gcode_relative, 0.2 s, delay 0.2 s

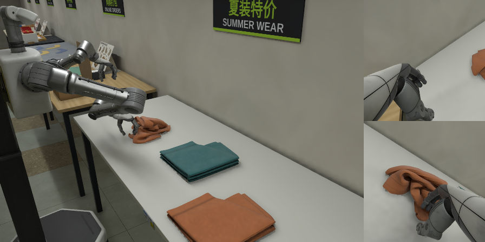R 496 -106 833, 4 -2 -100, 91 -42 5, 39, tips 14 24 133, 25 78 135, 7 80 135, -12 82 131. L 558 249 1065, 0 0 -100, -100 0 0, 65, tips 12 -10 134, 25 -91 135, 6 -92 135, -11 -92 131. Base. Camera -158 -1598 1587, 52 75 -40, 81 -58 -4

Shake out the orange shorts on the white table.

T1 G91 G1 X2.3 Y-1.1 Z-3.8 A0.0 B0.0 C0.0 S44.8
T1 M100 (middle) 0.0 0.6 1.0
T2 G91 G1 X0.0 Y0.0 Z0.0 A0.0 B0.0 C0.0 S64.4
